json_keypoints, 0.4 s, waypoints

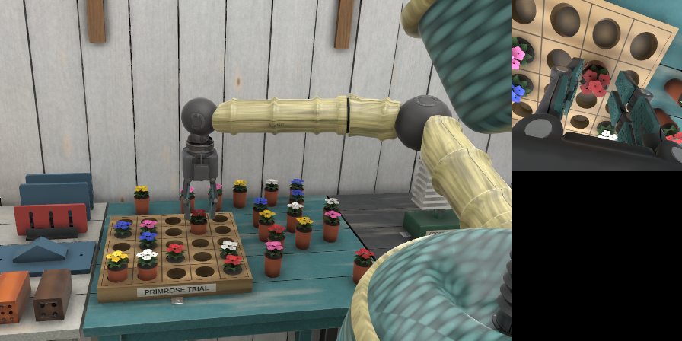R 852 -161 946, 1 0 -100, -44 -90 0, 46. Base. Camera -78 382 1475, 74 -56 -37, -59 -81 5
{"arm": {"points": [851.3, -161.1, 1066.3, 866.4, -131.5, 946.4, 837.7, -190.8, 946.2]}, "base": [0.0, 0.0, 0.000]}

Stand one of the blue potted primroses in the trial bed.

{"arm": {"points": [850.5, -226.8, 1100.7, 868.1, -191.6, 980.8, 833.8, -262.2, 980.7]}}
